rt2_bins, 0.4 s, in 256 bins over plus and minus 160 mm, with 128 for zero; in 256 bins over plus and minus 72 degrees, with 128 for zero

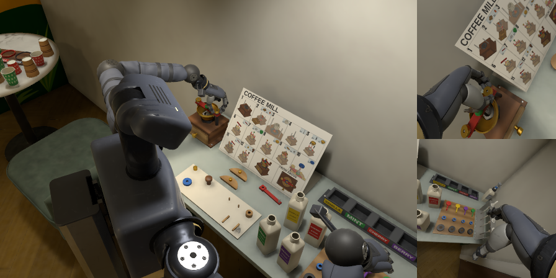R 440 -330 1140, 0 0 -100, 100 0 0, 96, tips 15 -12 123, 21 106 124, 4 106 125, -13 107 122, -28 104 102. L 478 525 968, -1 0 -100, -99 16 1, 19, tips 16 -30 124, 24 -63 125, 7 -65 125, -9 -41 57, -21 -41 52. Base. Camera -23 -544 1939, 28 66 -70, 91 -41 -1

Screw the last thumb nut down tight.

0 128 128 128 128 128 128 0 128 128 128 128 128 128 128 128 128 128 128 128 128 128 128 129 129 129 128 127 71 246 128 127 128 128 128 128 128 128 128 128 127 128 128 128 128 128 128 128
